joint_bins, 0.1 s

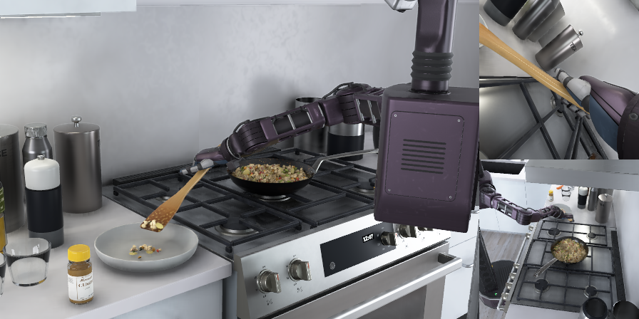R joints 81 61 -99 94 26 -45 67, 607 -329 91, 29 -20 -94, 95 -2 30, 0, tips 54 81 67, 19 39 58, 4 39 55, -10 37 51, -24 40 48. Torso joints 775. Camera -8 1107 580, 32 -91 -26, -94 -34 2

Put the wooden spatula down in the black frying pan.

132 125 127 131 124 119 121 0 128 128 128 128 128 128 128 128 128 128 128 128 128 128 128 128
